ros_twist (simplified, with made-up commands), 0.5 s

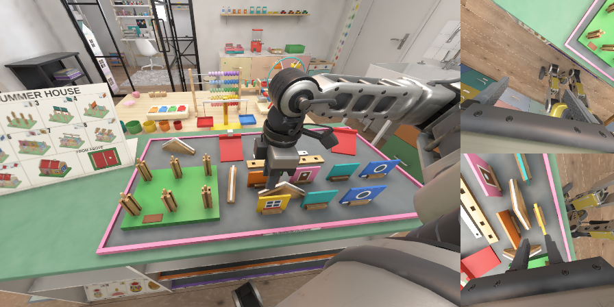R 295 -225 140, 0 0 -100, -91 42 0, 30. L 243 323 318, 0 0 -100, 0 -100 0, 110. Base. Head -25 42. Camera 116 -36 439, 67 -32 -67, -42 -91 0

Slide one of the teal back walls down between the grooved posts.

right_twist: {linear: {x: -0.085, y: -0.182, z: -0.035}, angular: {x: 0.00, y: 0.00, z: 0.14}}
right_gripper: {position: 0.030}
left_twist: {linear: {x: 0.000, y: 0.000, z: 0.000}, angular: {x: 0.00, y: 0.00, z: 0.00}}
left_gripper: {position: 0.110}
cmd_vel: {linear: {x: 0.000, y: 0.000}, angular: {z: 0.000}}
head: {pan: 0.00, tilt: 0.00}
